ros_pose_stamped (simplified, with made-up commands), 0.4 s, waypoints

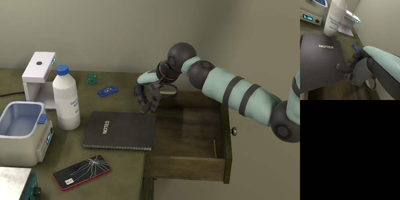R 425 -310 927, -1 -1 -100, 76 -65 0, 20, tips 15 29 123, 22 62 124, 5 66 125, -12 43 55, -28 40 51. Camera 321 820 1774, 7 -80 -59, -100 -8 -1
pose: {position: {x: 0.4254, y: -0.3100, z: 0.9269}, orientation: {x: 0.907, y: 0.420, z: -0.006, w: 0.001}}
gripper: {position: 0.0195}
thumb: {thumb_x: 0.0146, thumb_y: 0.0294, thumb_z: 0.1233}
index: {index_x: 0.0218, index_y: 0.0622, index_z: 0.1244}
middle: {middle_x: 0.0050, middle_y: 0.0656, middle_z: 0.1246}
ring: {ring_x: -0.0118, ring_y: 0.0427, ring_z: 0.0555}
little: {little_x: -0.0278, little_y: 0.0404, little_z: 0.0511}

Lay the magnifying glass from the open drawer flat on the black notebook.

pose: {position: {x: 0.5115, y: -0.2577, z: 0.9237}, orientation: {x: 0.975, y: 0.221, z: -0.019, w: 0.006}}
gripper: {position: 0.0049}
thumb: {thumb_x: 0.0161, thumb_y: 0.0553, thumb_z: 0.1134}
index: {index_x: 0.0209, index_y: 0.0515, index_z: 0.1209}
middle: {middle_x: 0.0050, middle_y: 0.0498, middle_z: 0.1168}
ring: {ring_x: -0.0117, ring_y: 0.0427, ring_z: 0.0554}
little: {little_x: -0.0275, little_y: 0.0403, little_z: 0.0516}
